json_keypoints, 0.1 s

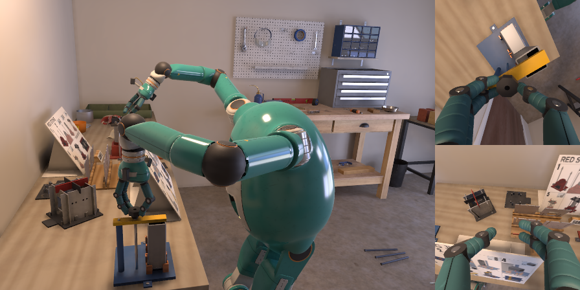R 491 -395 1149, 63 11 -77, 17 -99 0, 38, tips 0 -28 146, 12 27 147, -12 27 147. L 472 208 1004, 1 0 -100, -81 58 -1, 27, tips 0 23 145, 12 -22 147, -12 -20 146. Base. Camera 463 1099 1463, -23 -93 -29, -97 23 4
{"right": {"points": [415.4, -407.5, 1241.5, 486.1, -366.3, 1149.1, 495.6, -423.1, 1149.1], "thumb": [0.0, -27.8, 145.5], "index": [11.5, 26.8, 146.6], "middle": [-11.5, 26.9, 146.6]}, "left": {"points": [471.6, 208.6, 1124.5, 453.2, 222.1, 1004.4, 491.6, 194.8, 1004.6], "thumb": [0.0, 22.9, 145.1], "index": [11.5, -22.1, 146.5], "middle": [-11.5, -20.5, 146.4]}, "base": [0.0, 0.0, 0.000]}

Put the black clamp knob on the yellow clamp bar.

{"right": {"points": [415.4, -407.3, 1241.5, 486.1, -366.1, 1149.1, 495.6, -423.0, 1149.1], "thumb": [0.0, -27.9, 145.5], "index": [11.5, 26.9, 146.5], "middle": [-11.5, 27.0, 146.6]}, "left": {"points": [471.7, 208.6, 1124.4, 453.4, 223.3, 1004.3, 491.3, 193.6, 1004.5], "thumb": [0.0, 24.5, 145.1], "index": [11.5, -23.7, 146.6], "middle": [-11.5, -22.0, 146.4]}, "base": [-0.2, 0.1, 0.000]}
